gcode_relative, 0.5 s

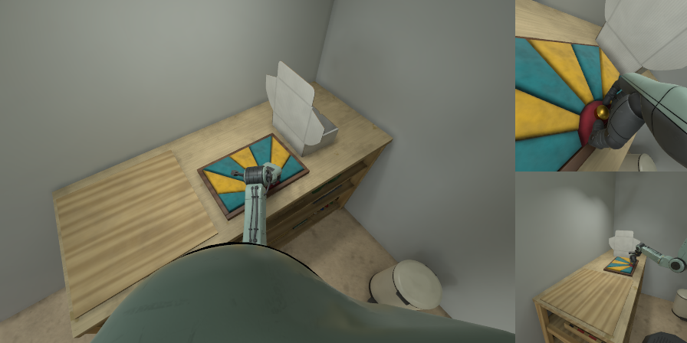R 595 -195 35, -1 0 -100, 72 -69 0, 23, tips 22 27 129, 22 86 130, 8 52 89, -13 48 79. Base. Camera 99 -19 872, 56 -15 -82, -27 -96 0

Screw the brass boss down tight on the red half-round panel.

G91 G1 X1.3 Y-0.5 Z0.0 A-0.1 B0.1 C31.8 S22.3
